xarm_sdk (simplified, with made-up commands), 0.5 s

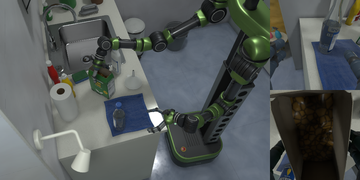R 801 -119 1194, 0 0 -100, -70 -72 0, 101, tips 0 -60 146, 12 58 147, -12 58 147. L 564 265 1200, 93 -15 -34, -16 -99 0, 107, tips 0 63 146, 12 -61 147, -12 -61 147. Camera 793 910 2462, -12 -56 -82, -98 19 1
right.set_servo_cartesian([801.3, -119.4, 1194.0, -179.9, 0.3, -44.3])
right.set_gripper_position(681)
right.move_thumb(0.0, -59.7, 146.1)
right.move_index(11.5, 58.4, 147.2)
right.move_middle(-11.5, 58.4, 147.2)
left.set_servo_cartesian([564.4, 265.1, 1199.5, -179.8, -69.9, -9.2])
left.set_gripper_position(718)
left.move_thumb(0.0, 62.8, 145.9)
left.move_index(11.5, -61.0, 146.8)
left.move_middle(-11.5, -60.7, 146.5)

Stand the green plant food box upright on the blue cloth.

right.set_servo_cartesian([800.9, -120.1, 1181.8, -179.9, 0.2, -44.3])
right.set_gripper_position(647)
right.move_thumb(0.0, -57.4, 145.8)
right.move_index(11.5, 55.4, 147.0)
right.move_middle(-11.5, 55.4, 147.0)
left.set_servo_cartesian([564.1, 265.2, 1199.6, -179.8, -69.9, -9.2])
left.set_gripper_position(720)
left.move_thumb(0.0, 62.7, 145.9)
left.move_index(11.5, -61.6, 146.6)
left.move_middle(-11.5, -61.7, 146.4)
